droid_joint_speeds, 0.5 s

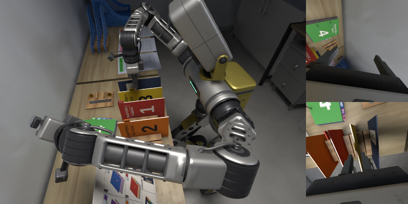R joints 134 37 -103 110 -52 89 77, 347 -111 200, 1 4 -100, -12 -99 -4, 25. L joints -43 140 52 72 -19 47 -105, 600 164 331, 53 -69 -49, 64 -6 77, 110. Torso joints 241. Base. Camera 382 503 728, -12 -67 -74, -97 23 -5

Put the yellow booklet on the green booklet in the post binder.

[0.04, -0.04, 0.02, 0.08, 0.04, 0.02, 0.11, 0.77, 0.00, 0.00, 0.00, 0.00, 0.00, 0.00, 0.00, 0.00, 0.000, 0.000, 0.000, 0.000]
